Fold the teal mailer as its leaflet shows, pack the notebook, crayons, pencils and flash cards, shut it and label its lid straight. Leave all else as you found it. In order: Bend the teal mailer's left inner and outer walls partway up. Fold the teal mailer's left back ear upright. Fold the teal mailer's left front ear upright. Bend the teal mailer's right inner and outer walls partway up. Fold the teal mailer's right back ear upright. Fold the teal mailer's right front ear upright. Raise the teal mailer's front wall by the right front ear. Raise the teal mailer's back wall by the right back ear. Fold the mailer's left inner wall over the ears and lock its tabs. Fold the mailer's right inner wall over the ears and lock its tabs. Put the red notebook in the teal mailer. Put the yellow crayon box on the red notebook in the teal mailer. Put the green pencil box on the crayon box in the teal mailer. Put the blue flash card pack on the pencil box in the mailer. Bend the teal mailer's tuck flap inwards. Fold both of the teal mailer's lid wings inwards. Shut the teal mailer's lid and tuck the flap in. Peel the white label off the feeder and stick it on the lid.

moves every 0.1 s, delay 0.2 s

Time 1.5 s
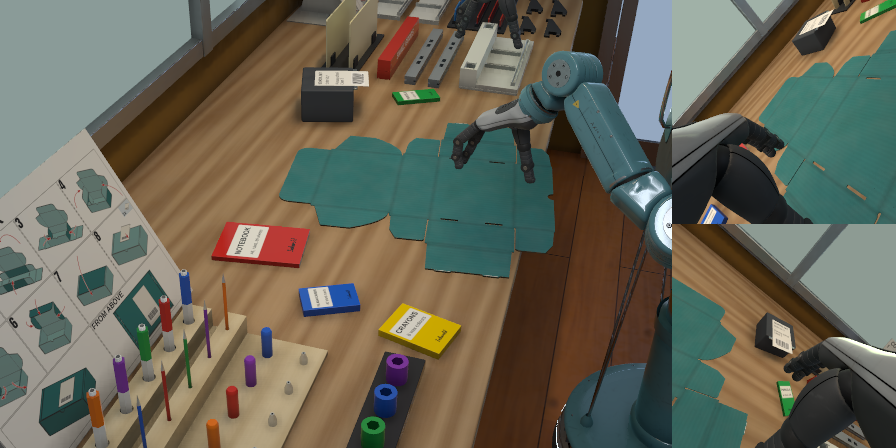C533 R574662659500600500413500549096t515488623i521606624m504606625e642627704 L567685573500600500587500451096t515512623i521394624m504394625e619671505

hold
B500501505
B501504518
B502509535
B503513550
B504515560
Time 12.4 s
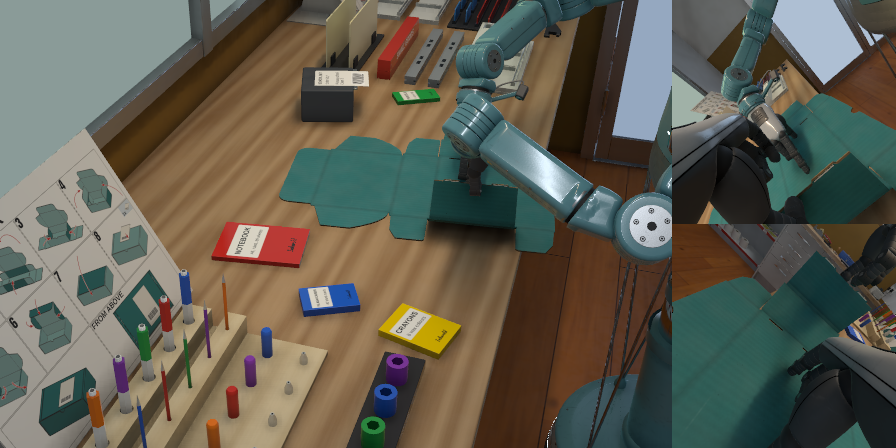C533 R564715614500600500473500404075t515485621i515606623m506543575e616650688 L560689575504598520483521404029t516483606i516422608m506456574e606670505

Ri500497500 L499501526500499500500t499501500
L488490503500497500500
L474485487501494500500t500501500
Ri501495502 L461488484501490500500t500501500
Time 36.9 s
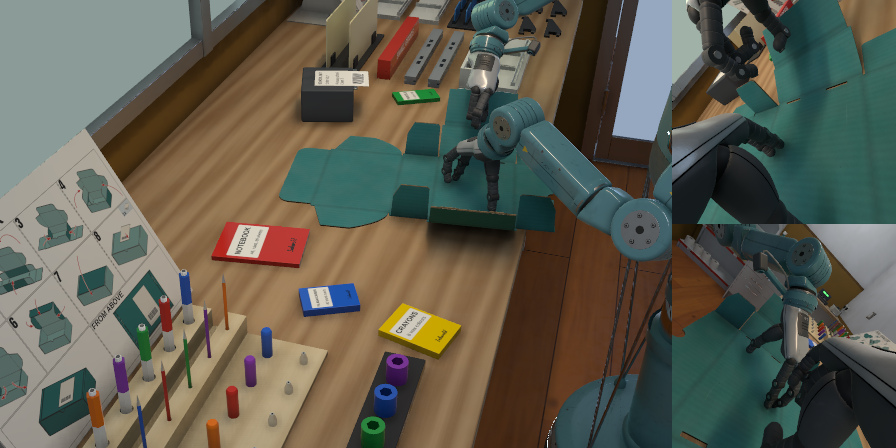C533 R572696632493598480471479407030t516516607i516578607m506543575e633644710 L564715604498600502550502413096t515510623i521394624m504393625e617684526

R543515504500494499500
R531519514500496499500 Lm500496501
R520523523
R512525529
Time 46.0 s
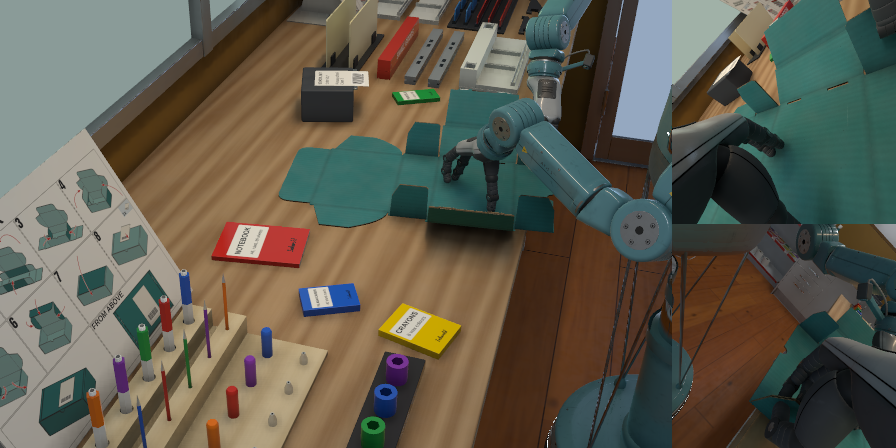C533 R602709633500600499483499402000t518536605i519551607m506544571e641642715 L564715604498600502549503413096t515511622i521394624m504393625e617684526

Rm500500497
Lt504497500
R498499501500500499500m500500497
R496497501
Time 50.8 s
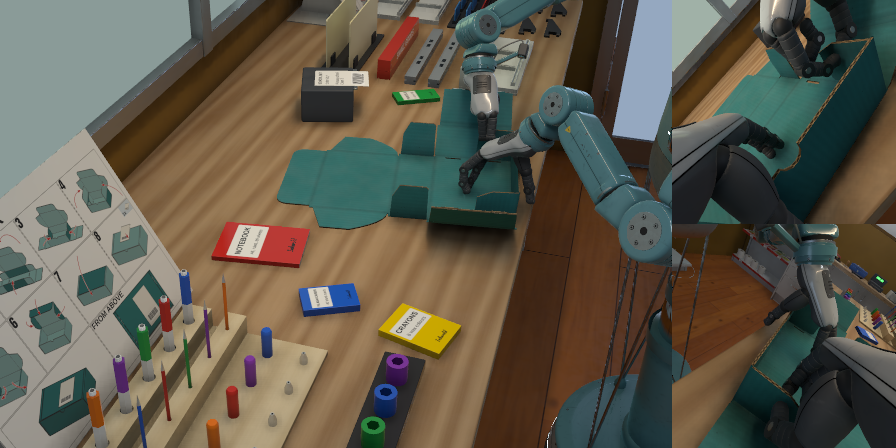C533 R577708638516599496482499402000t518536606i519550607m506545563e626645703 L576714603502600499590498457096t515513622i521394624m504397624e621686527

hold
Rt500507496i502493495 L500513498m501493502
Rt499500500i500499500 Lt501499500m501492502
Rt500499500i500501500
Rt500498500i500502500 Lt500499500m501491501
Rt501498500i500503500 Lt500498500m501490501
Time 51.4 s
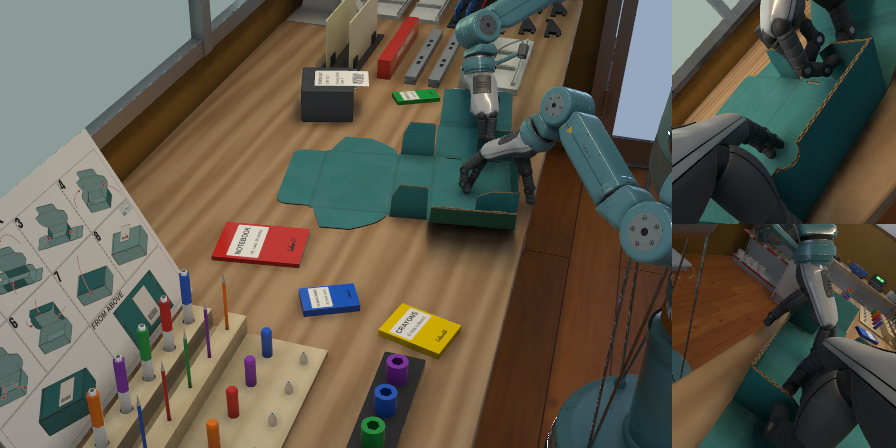C533 R577708638516599496482499402000t518536606i519550607m506545563e626645703 L576714603501600499590499457096t515512622i521394624m504397625e621686526

Rt500497500i499503500 Lt500497500m501490500
Rt499492500i498512500m500499504 Lt500496501m501489500
Rt499488501i498516500m500499506 Lt500496501
Rt498490500i498516500m500499505 Lm502490499
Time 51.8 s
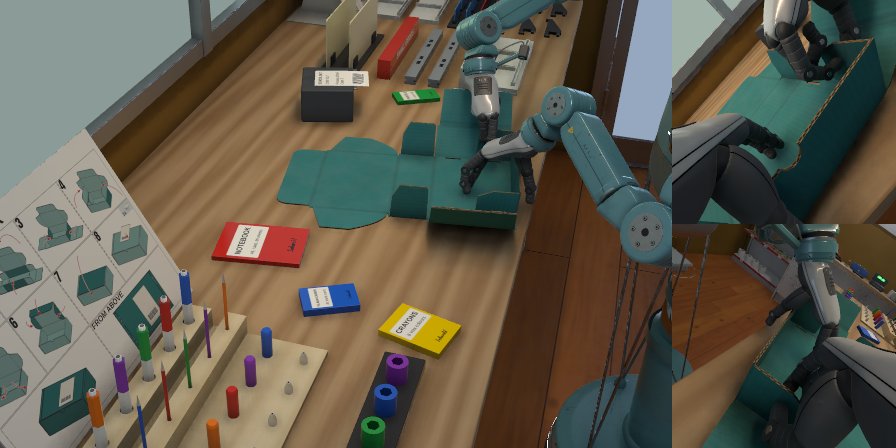C533 R577709638517599497482500402001t518533606i519553607m506545563e626645703 L576714603501600499590499457096t516510622i521394624m504396626e621687526

Rt499494500m500498507
Rt500499500m500498508 Lt499499500
R499504501500500499500t500501500m500498508
R500503501m500501507 Lt499502500m501490499
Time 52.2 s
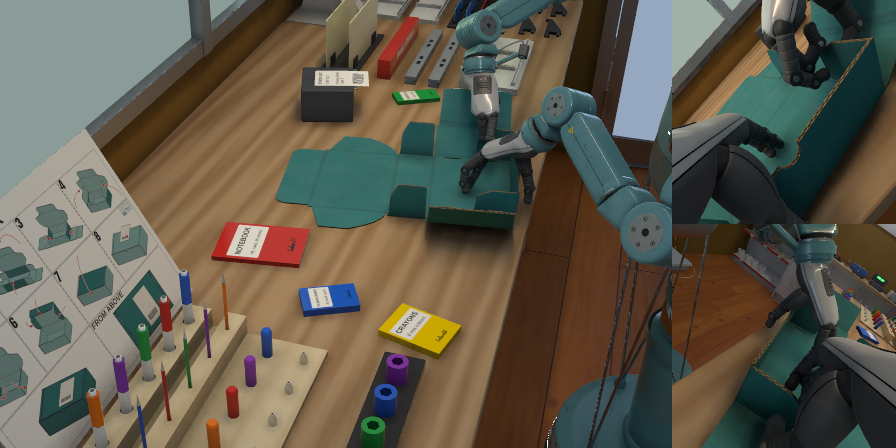C533 R577708637516599497482500402020t517521606i517570607m506543567e626645703 L576714602501600499590499457096t516507623i521394624m504394626e621686526

R501501500m500502507 Lt500505500
R500495501m499502507 Lt500505500m501489499
R498487502m499503507e498490503 Lt500504499
R490483503500500502500
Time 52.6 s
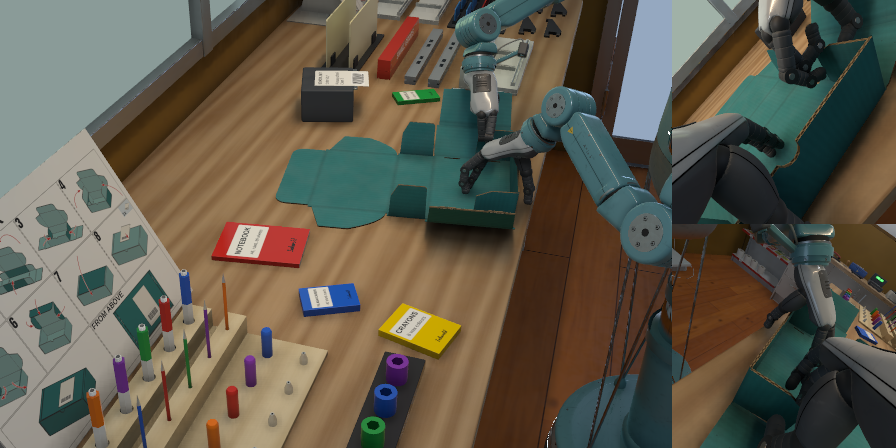C533 R577707637516599497482500402020t517522606i517571607m507542573e626645703 L576714602501600499590499457096t515509623i521394624m504394625e621687526

R478484505501500505500m500501500 Lm501496501
R466488507501499507500 Lt501500500m501503502
R457493509502498509500m500499498 Lm500507503
R452497511502499511500m500499498 Lt499499500m500510503
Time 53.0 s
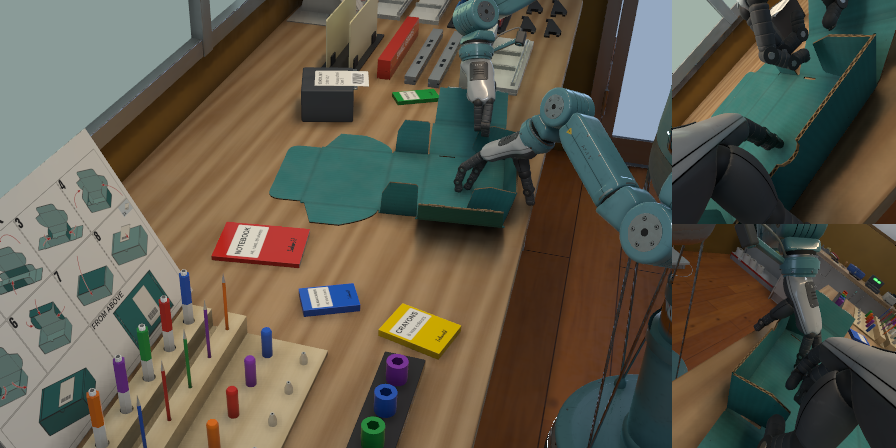C533 R573701639513599497482500402021t517523606i517572607m506545579e625641704 L576715603501600499590499457096t516513622i521393624m505381623e621687526

R451499511502499511500m500499498 Li500502501m500513504
R454502511502499510500m500500498e482498477 Lm500515504
R460507509502499509500m500500498e483499476 Lt499497501i499502501m500517504
R468513506501499506500 Lt500496501m500519504
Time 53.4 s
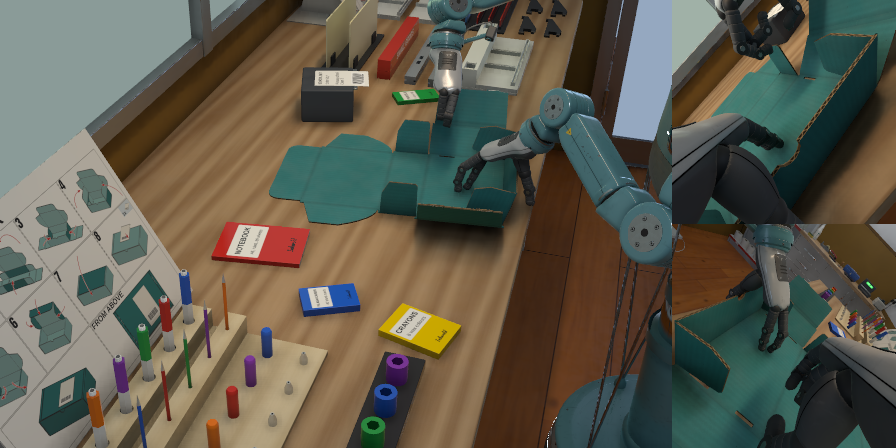C533 R553699643499600500484499401020t517523606i517572607m506544577e618641696 L575715603501600500590499457096t516513622i521393624m505381623e621687526

R478519503501500503500 Lt500495502m500521504
R487520500 Lt500495501m500523504
R494518498 Lt500495501m500524504
R497513497500500501500 Lt501496501m500524504
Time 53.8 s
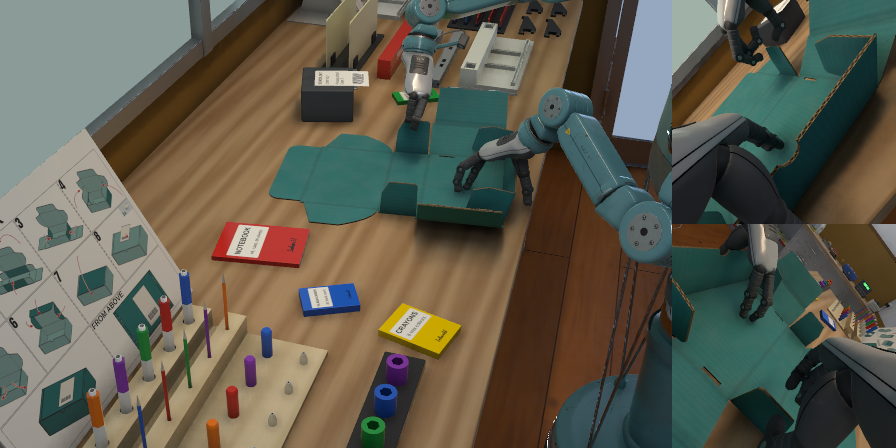C533 R539704646491600501485500401020t517523606i517572607m506544575e611642685 L575715603501600500590499456096t515511623i521395624m504383623e621686526

Lm500524504
Lm500524504
Li501499500m500523504
Lm499523503
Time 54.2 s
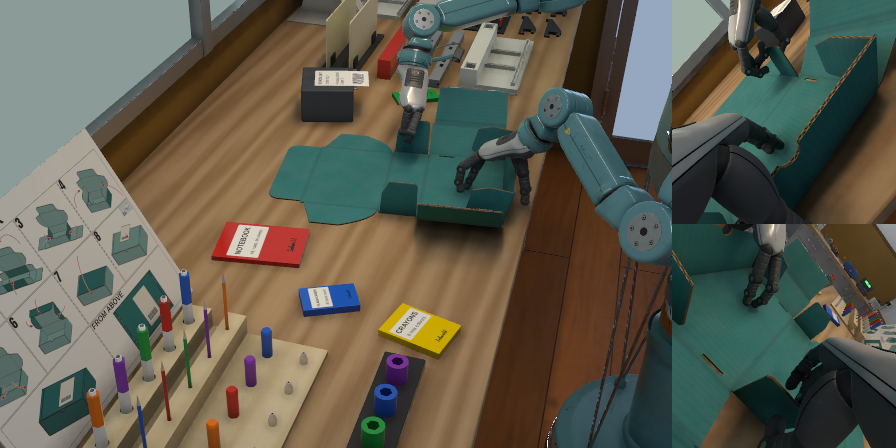C533 R537709645489599501485500401020t517523606i517572607m506544575e610644680 L575714603501600500590499456096t515507624i521395624m504390624e621686526

hold
Lt500500499
Lt500501499i500499500
Lm500522503
hold
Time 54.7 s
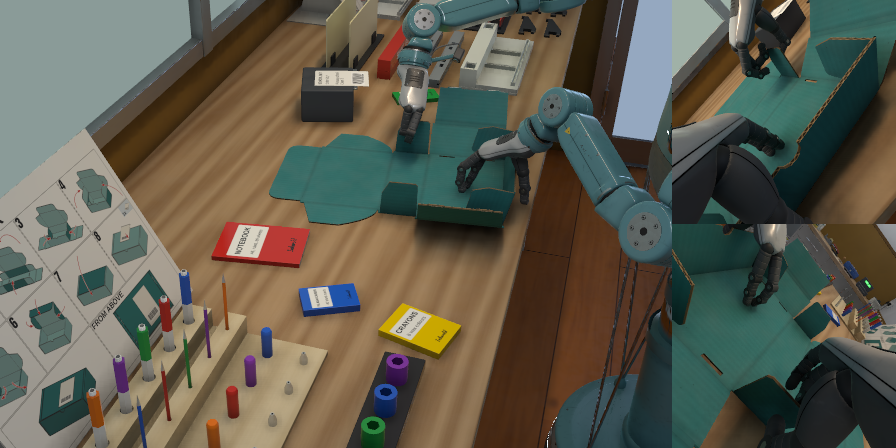C533 R537709645489599501485500401020t517523606i517572607m506544575e610644681 L575714603500600500590500456096t516506624i522395625m504393625e621686526

Lm500522503
Lt500499500
Lm500522503
hold
Rt500502500i500497500
Rt501505500i501495500
Lm500522503
Ri500495500
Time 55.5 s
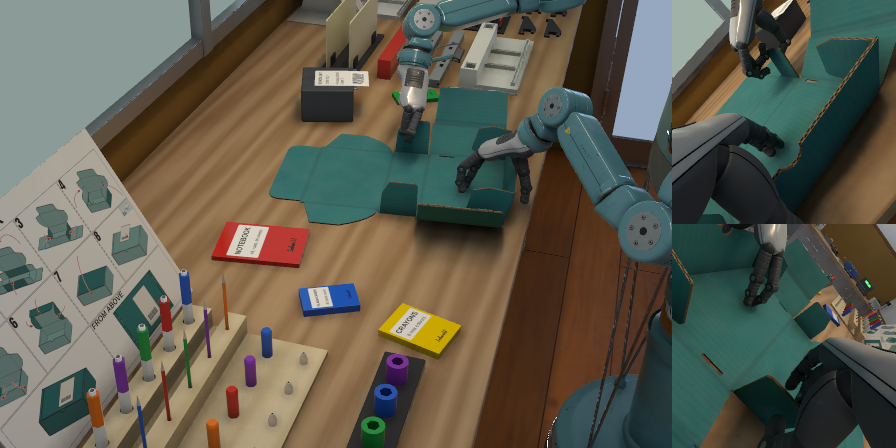C533 R537709645489599501485500401019t517523606i517570607m506544575e610644681 L574714603500600500590500456096t516507623i522394624m504393625e621686526

Ri500495500
Rt500501500i500495500
Rt500502500i501495500 Lm499522502
Rt500503500i501495500
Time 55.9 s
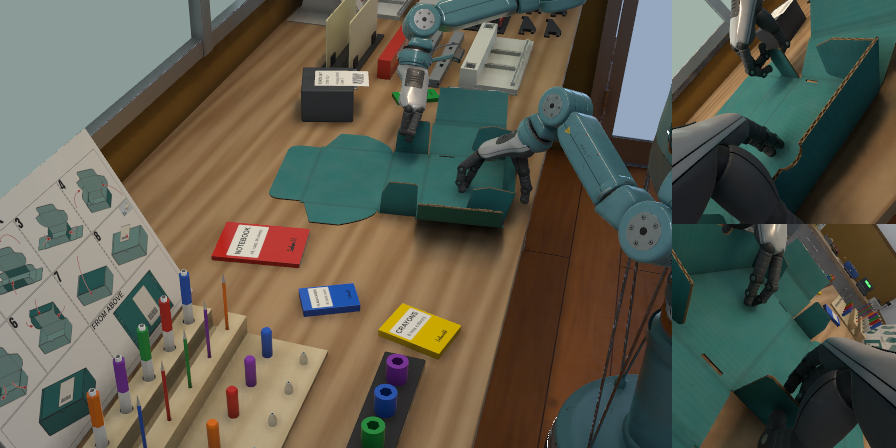C533 R537709645489599501485500401011t518528606i518564608m506543574e610644681 L574714603500600500590500456096t516507623i522394624m504393626e621686526

Rt500504500i501495500
Rt500504500i500495500
Rt500504500i500495500
Rt500503500i500495500
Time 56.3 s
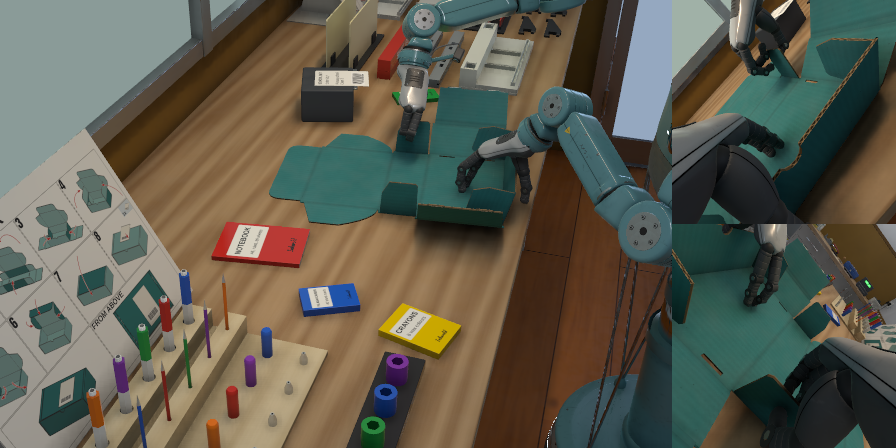C533 R537709645489599501485500401005t518531606i519559608m506543574e610644681 L575714603500600500590500456096t516507623i522394624m504394625e621686526

Rt500498500i501495500 Lm500522502
Rt500500499i500499499
R500501500t501505497i501496497m500500498
Rt501513494i502490493m500500497
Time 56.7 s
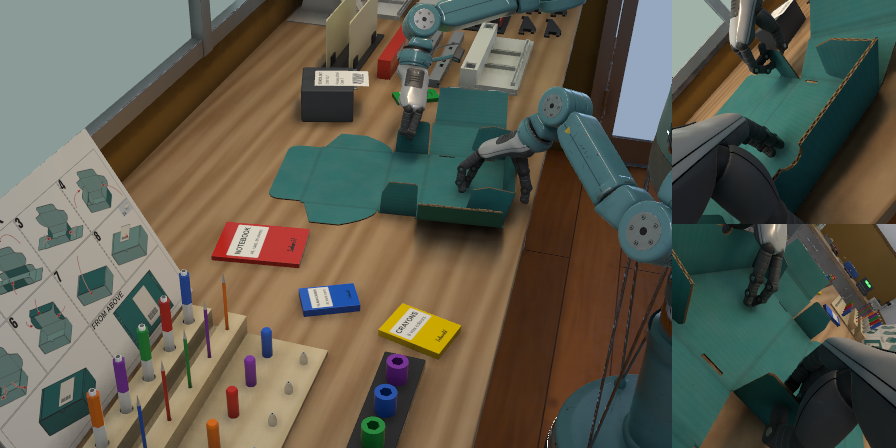C533 R537709645489599501485500401001t517532607i519553608m506543574e610644681 L575714603500600500590500456096t516507623i522394624m504394625e621686526

Rt502516492i503487492m500500497
Rm500500497
Rt502516492i502489494m500500497 Lm500522501
Rm500500497
Rm500500497
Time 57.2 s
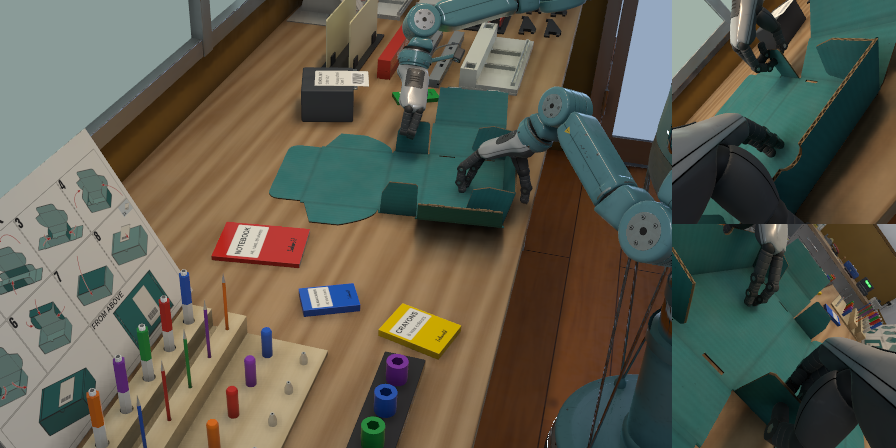C533 R538709645489599501485500401000t518535606i520550605m506544572e610644681 L574714603500600500590500456096t516507623i522394624m504394625e621686526

Rt502516491m500500497
Lm500517502
Lm500515503
Ri502489492m500500497
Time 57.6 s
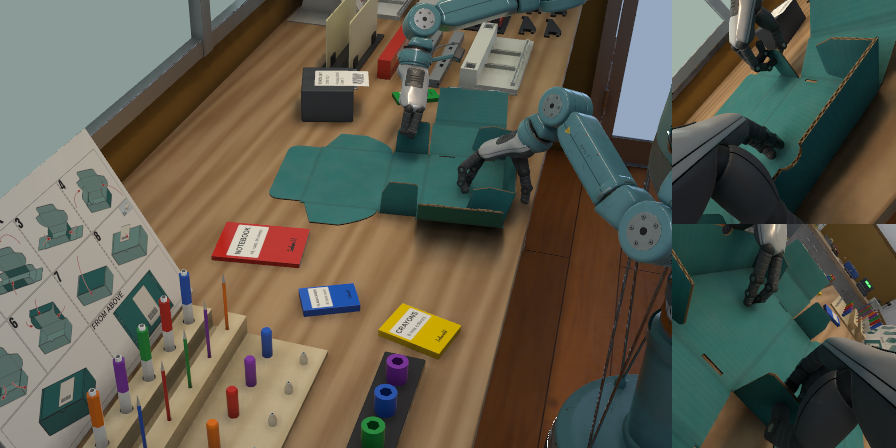C533 R538709645489599501485500401000t518535606i520549606m506545569e610644681 L575714603501600500590499456096t516507623i522394624m504398625e621686526

Lm500514503
Lm500513503
Rm500500497 Lm500512503
Lm501511503
Lm501510503
Lm501509503
Lm500508502
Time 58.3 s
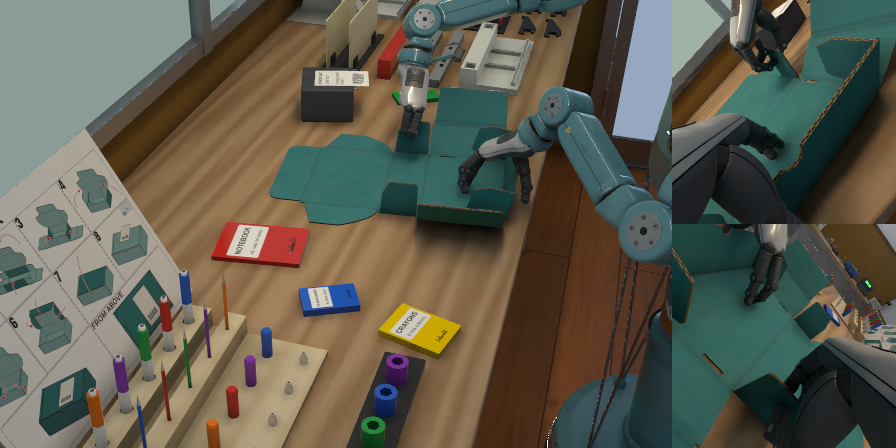C533 R538709645489599501485500401000t518535606i520549606m506547565e610644681 L575714603500600500590500457096t516507623i522394624m504398626e621686526

Lt499500500m500507502
Lm500506502
hold
Lm500505502
Lm500504502
Lm501503502
hold
Lm501502502
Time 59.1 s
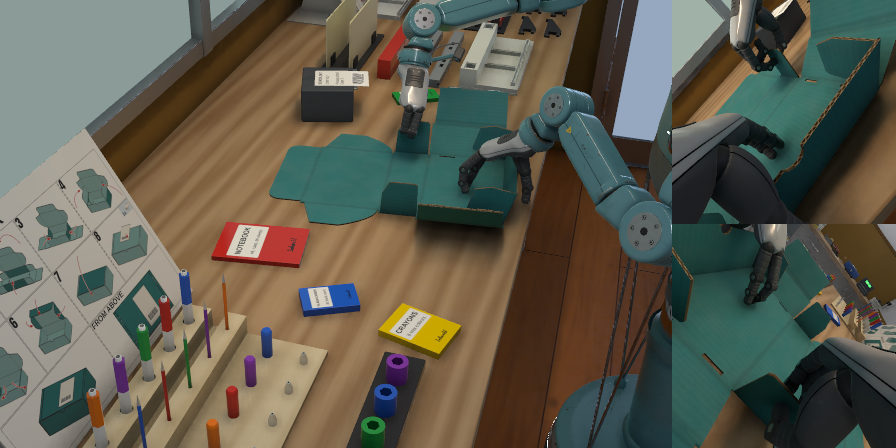C533 R538709645489599502485500401000t518535606i520549606m506547565e610644681 L575714603500600500590500457096t516507623i522394624m504397626e621686526

hold
Lm500501502
Lm500501502
Lm500500502
Rt502514492i502491493 Lt500495502i500505501m500503501
Rt501506497i501496497 Lt500494502i500509501m500507500
Rt500499500i500501500m500500501 Lt500495501m500511500
Rm500500501 Lt499498500i500506500m500506500
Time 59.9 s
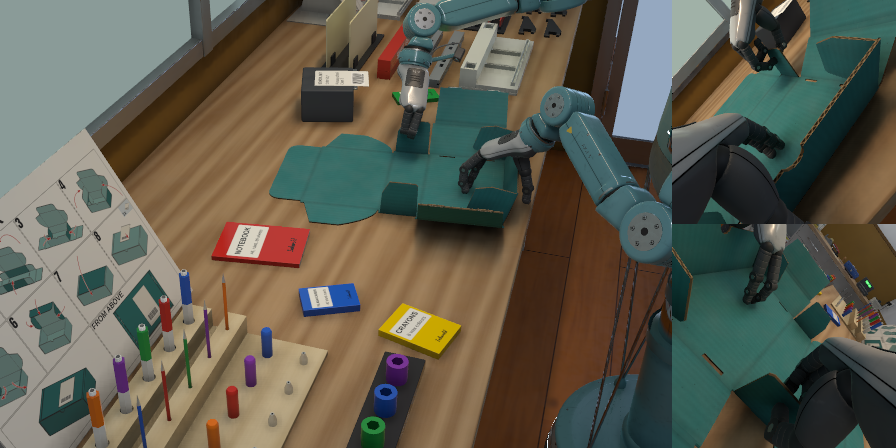C533 R538709645489599502485500401000t518535606i520549606m506547565e610644681 L575714603501600500590499457095t516506624i521397625m504396625e621686526

Rt500498500i499502501m500500501 Li500505500m500508501
Rt500498500i499503501m500499500
Rt500495500i499505500 Lm500509502
Rt500492501i499511501m500500502
